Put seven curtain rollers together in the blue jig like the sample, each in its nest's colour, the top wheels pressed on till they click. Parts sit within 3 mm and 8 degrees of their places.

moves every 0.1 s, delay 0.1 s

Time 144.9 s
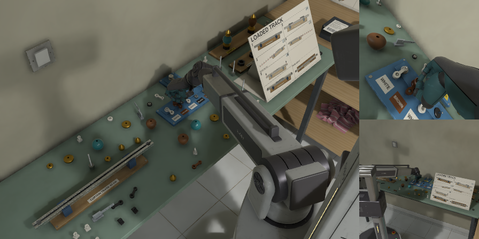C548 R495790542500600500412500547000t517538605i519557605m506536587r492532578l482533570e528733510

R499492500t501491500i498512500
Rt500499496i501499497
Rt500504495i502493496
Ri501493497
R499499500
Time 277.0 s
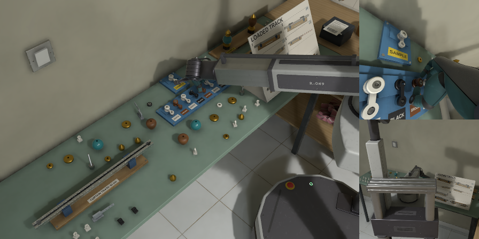C548 R520791567527596503490500599011t517526604i517569605m507535583r492531576l482531568e535736528

R501492501500500504500l500501502
R504496501499500511500m500501502
R504499501498500516500
R502500500498500518500
R500500500498500514500
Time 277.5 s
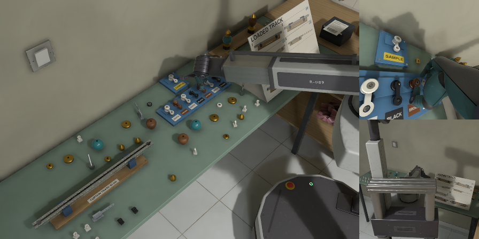C548 R521789567510600501490500599012t517526604i517570605m506536586r491531578l482532570e542733528

R500500501499500507500
hold
hold
Rt500503500i500497500
R500500500t501507500i501494500
Rt500510500i501491499
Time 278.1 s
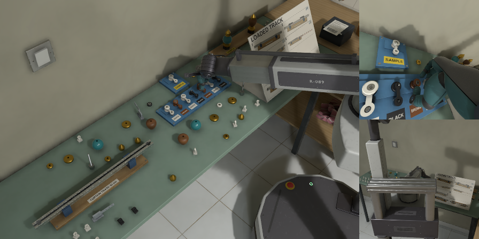C548 R521789567500600500490500599010t517527604i517568605m506536586r491531578l482532570e548732528

Rt500507500i500498500
Rt501506497i502493496m500499498r500500497l501500499
Rt500494500i500499500m500500501r500500499l501500501
Rt500496501i500496500m500500501
Rt500500501
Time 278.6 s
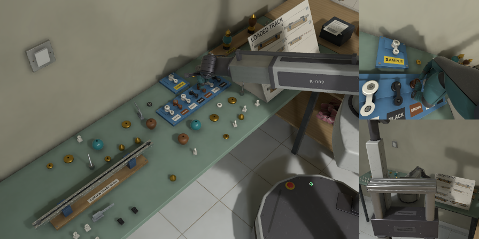C548 R521789567500600500490500599000t518533603i519560603m506536586r491531578l482532570e548732528

Rl500500501
Rt500505500
Rt501508496i502491495m500500499r500500498l501500499
Rt502517489i504483487m500498496r501499496l501499497
Rt500500501i500501501m500501500r501500500l500500501
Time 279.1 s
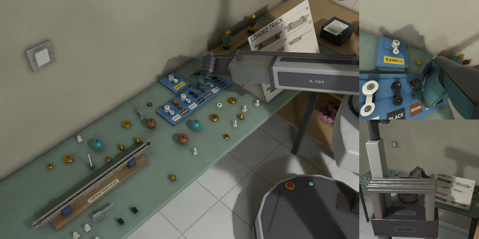C548 R521789567500600500490500599000t518540602i520554602m506536586r491531578l482532570e548732528

Rm500501501r500500501
R500502501t499496503i498507504l500501502
R500505501
R500508500
R500511500i500501500
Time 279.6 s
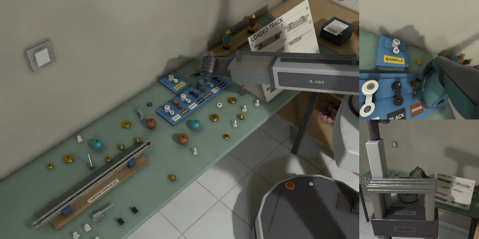C548 R521790567500600500490500599000t518538604i519558604m506536586r491531578l482532570e548733528

R500514500
R500515501
R500515501t501504499i501496500m500499498r500500498l501500499
Rt502510496i502491497m500498496r500499496l501499496
R499513501t502516493i502486494m500498496r500499496l502499496
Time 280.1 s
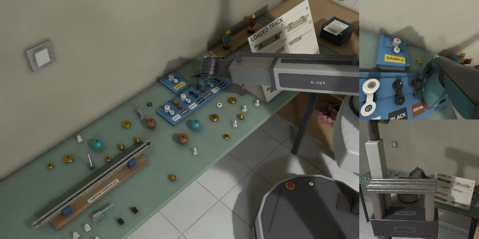C548 R521791567499600501490499599000t517540600i520556600m506536585r491531577l482532569e548735528

R499509501t502513496i501490496m500498496r500499496l502499496
R500504500t502508499i500493499m500498496r500499496l502500496
R500499500t502505500i500496500m500499496r500499496l501500496
R500493500t502503500i500497500l501500498
R500488500t501497503i499503502m500501502r500500501l500500502
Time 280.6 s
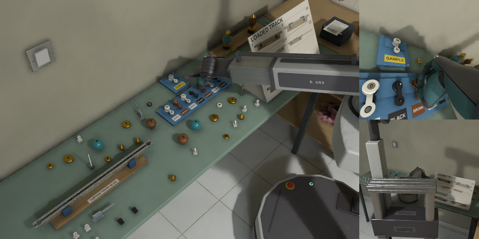C548 R521791567500600500490500599000t517544600i520553601m506533579r492530572l483531562e548734528

R500488500t500489503i498510503m500502507r500501503l500500505
Rt499488502i498512503m500501504r500500504l499502508
Rt500489502m500501503r500501503
Ri499504501m500501503r500501503
hold
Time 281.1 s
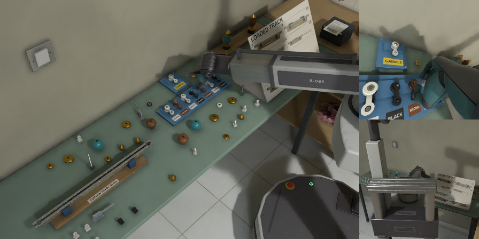C548 R521787567500600500490500599004t517531604i518565604m507535584r492530577l482532569e548731528

R499497501m500501502
R499490501l500500501
R492485497t500499500i500501501
R481484491i500501500
R469488486500501500500t500498499i500502500
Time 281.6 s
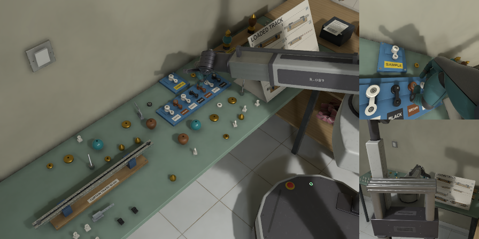C548 R518782565500600500490500599007t518529604i518566605m507536587r492531579l482532570e547727528

R461492483t500498500
R455495480500501500500t499497500i499503500
R455498480
R454500480t499497500i499503500
R454502479500501500500t500498500i500502500
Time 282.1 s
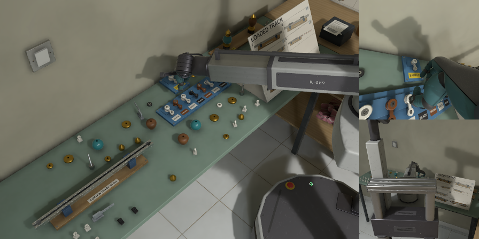C548 R496779555501600500491500600012t517526604i517570605m507536587r492531579l482532571e527724520

R456506479
R457510481
R463515483499501501500
R473519488
R483520493
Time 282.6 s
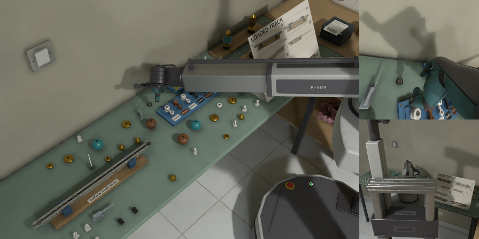C548 R473784544501600500493500600014t517524604i517571605m507536587r492531579l482532571e504729511

R493519497
R499513500
hold
hold
R500500501
hold
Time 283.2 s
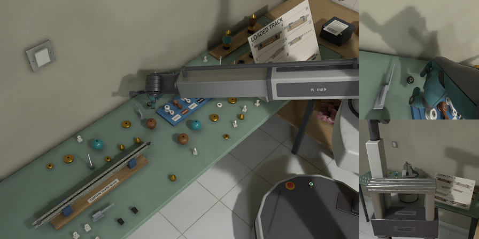C548 R470791543500600500493500600014t517524604i517571605m507536587r492531579l482532571e499736510

R498502502
R494504504
R492509505501500500500
R493515504
R496517503
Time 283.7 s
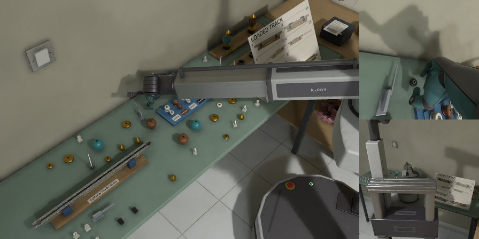C548 R468793544500600500493500600014t517524604i517571605m507536587r492531579l482532571e497738511

R498514502
R500509501
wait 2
Rt500502500i499500501
Rt500505500i500496501
hold
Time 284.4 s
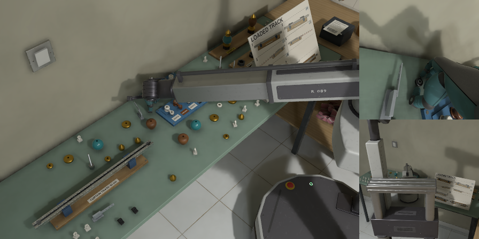C548 R466799545500600501493499600014t517524604i517571604m507536587r492531579l482532571e496743511

hold
Rt500502500i500496500
Ri500496500
Rt500502500
R500503500t500502500i500496500
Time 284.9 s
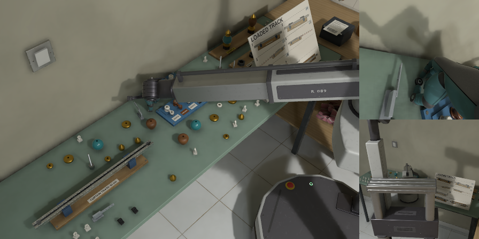C548 R467799545500600501493499600007t517530604i518567604m507536587r492531579l482532571e496743511

Rt500503500i500496500
Rt501499500i500500501
Rt501500499i500499500m500499498r500499497l501500498
Rm500498496r500499496l501499496
Rt500502499i500498500m500498496r500499496
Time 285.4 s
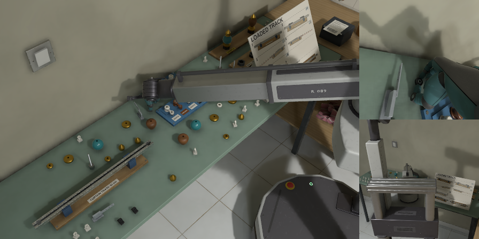C548 R467799545500600501493499600005t518530604i518564604m507536586r492531578l482532570e496743511

Rm500499496r500499496l501499496
Rm500499497r500499496
Rm500499497
Rm500500497r500500497
hold
R500499500
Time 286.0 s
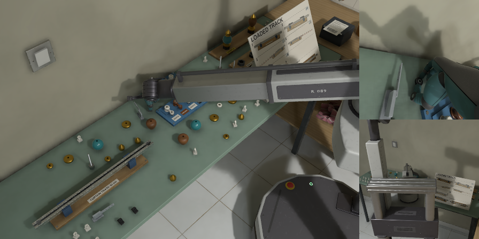C548 R467799545500600501493499600003t518531604i518564604m507534579r492530572l483531564e496743511

R500496500
R500493500m500500501
R500492500r499500500l500500501
R500491501m500500502
R501490501
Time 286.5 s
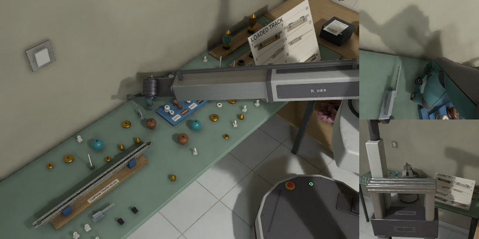C548 R467796545500600501493499600003t518531604i518565605m507534579r492530572l482531564e496741511

R507487503l501501502
R514484505
R524485508
R531487510t499500500
R534491511500501500500
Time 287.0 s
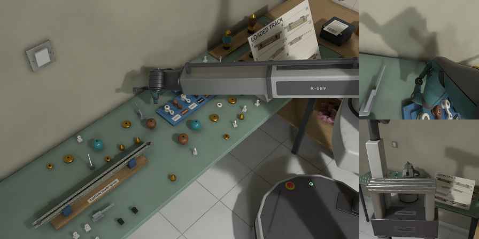C548 R475788547500600501493499600003t518531604i518565605m507534580r491530573l482531565e502734513

R536494512
R536496512
R536497511499501499500
R536498511
R536500511500501500500
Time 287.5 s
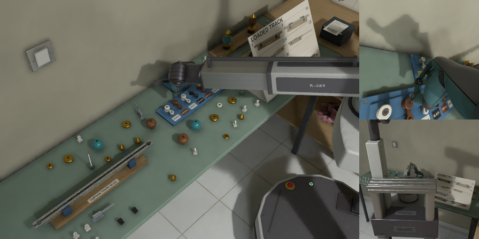C548 R494785553500600500495500600003t517531604i518564605m507534580r491530573l482531565e521730517

R536501512
R533502511500501499500
R524505508500501499500
R515508505
R506506503
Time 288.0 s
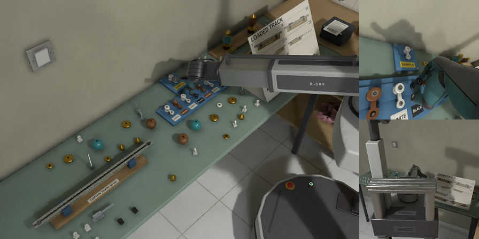C548 R510787558500600500496500600003t517531604i518564605m507534580r491530573l482531565e537731521

hold
R500500501
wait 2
R499502500
R499504500
R499504500
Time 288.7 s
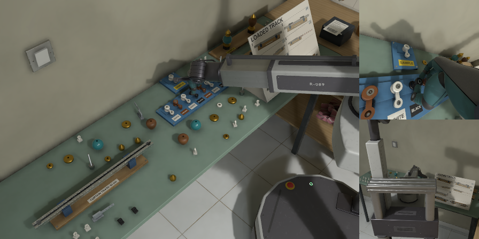C548 R512788558501600500496500600003t517531604i518564605m507534580r491530573l482531565e539732521

R500504501
R500504501
R500505501
R500505500
R500504500
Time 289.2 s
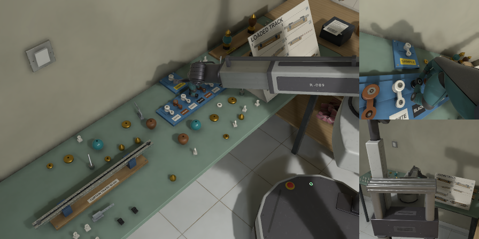C548 R512791558501600500496500600003t517531604i518564605m507534580r491530573l482531565e539734521

hold
R499501501
hold
hold
Rt501500500i500499499r500500499
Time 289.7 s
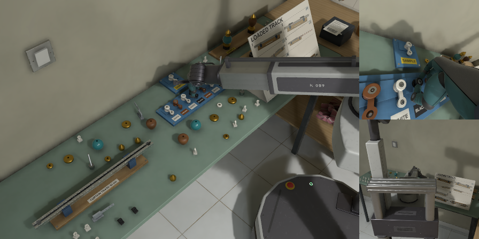C548 R512792558500600500496500600003t517531604i518564605m507534580r491530573l482531565e538735521

Rt501500500i500499500r500500499l500500501
Rt500499500i500501500r500500499l500500499
Rr499500500l501500500
Ri500501500r499500500l501500500
Rt500498500i500501500r500500501
Rt499496500i499503500r501500500
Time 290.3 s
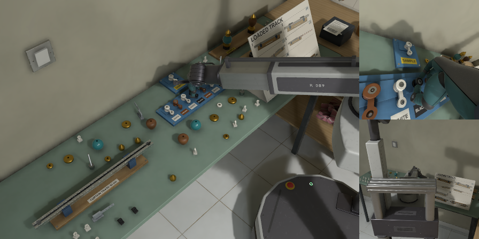C548 R512792558501600500496500600005t517530604i518565605m507534580r491530573l482531565e538735521

Rt499496500i499504500
Rt500497500m500501503r500500501l500501502
Rr500501503l500500504
R500499501m500501503l500500504
R500495501m499501503r500501502l500500504
R500492500m499501503r500501501
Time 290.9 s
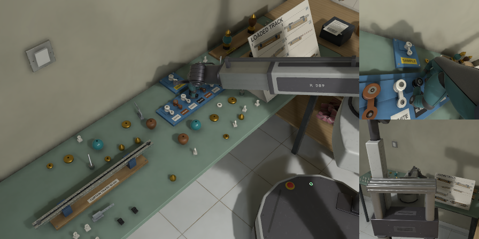C548 R512792558501600500496500600012t517525604i517570605m507535583r492531576l482531568e538735521

R500493500l500501502
R501497500m500501502
hold
Rt500502500i500499500
Rt501505500i501496500
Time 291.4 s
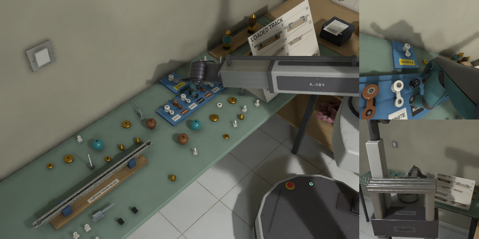C548 R512789558501600500496500600013t517525604i517570605m506536587r492532578l482532570e539733521

Rt501508500i501492500
Rt500510500i501490499
Rt500504499i500497499m500500499r500499499
Rt501511494i502489493m500499497r500499497l501500498
Rt500495500i500498500m500501500r500499500l500500501
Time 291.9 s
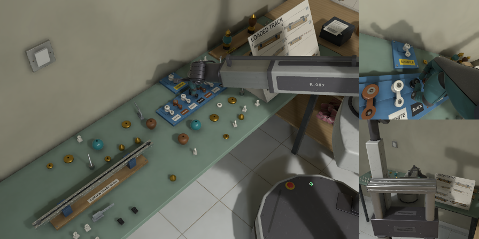C548 R512789558501600500496500600000t518535603i519561604m506536586r492532578l482532570e539733521

Rt500497502i500498501m500501501
Rt499498503m500501502
Rm500500501
Rt500504499i500498499
Rt502513492i503488492m500499497r500500497l501500498
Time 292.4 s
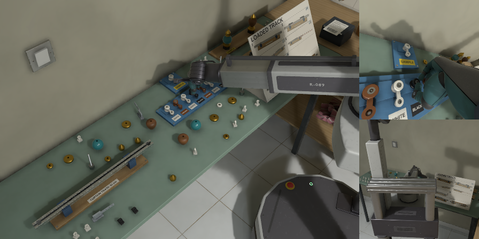C548 R512789558501600500496500600000t517536604i519558604m506536587r492531578l482532571e539733521

Rt500501500i500501500m500499500r499500500l500501500
R500503500m500500501
R500506500i499505503r500500501
R499509501l501500501
R499512501
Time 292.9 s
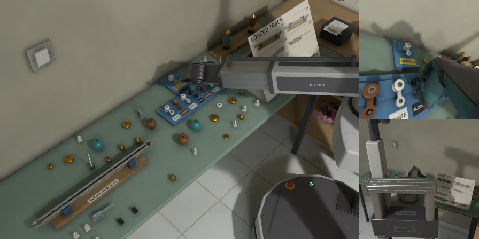C548 R512790558500600500496500600000t517538603i519557602m506536587r491531578l481532570e539734521

R500514501
R499515501i499502503
R499514501t501499503i499503504
Rt501501502i500500503m500500499r500500499
R499512501t501505499i500496500m500499496r500499496l501500497
